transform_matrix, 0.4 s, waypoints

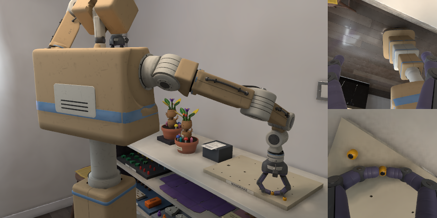R 320 -573 17, 0 0 -100, -14 99 0, 8, tips 0 -12 129, 0 12 130. L 403 244 505, 0 0 -100, 0 -100 0, 126, tips 0 75 146, 0 -74 147. Base. Camera -736 -706 565, 84 50 -20, 51 -86 -1
right matrix: -0.991 -0.137 0.001 0.320 -0.137 0.991 -0.002 -0.573 -0.001 -0.002 -1.000 0.017; gripper: 0.008; thumb: 0.000 -0.012 0.129; index: 0.000 0.012 0.130
left matrix: 1.000 0.000 -0.002 0.403 0.000 -1.000 0.002 0.244 -0.002 -0.002 -1.000 0.505; gripper: 0.126; thumb: 0.000 0.075 0.146; index: 0.000 -0.074 0.147
base: 0.000 0.000 0.000

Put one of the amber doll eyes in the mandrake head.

right matrix: -0.991 -0.137 0.001 0.321 -0.137 0.991 -0.002 -0.573 -0.001 -0.002 -1.000 0.021; gripper: 0.000; thumb: 0.000 0.002 0.120; index: 0.000 -0.010 0.115
left matrix: 1.000 0.000 -0.002 0.403 0.000 -1.000 0.000 0.244 -0.002 0.000 -1.000 0.505
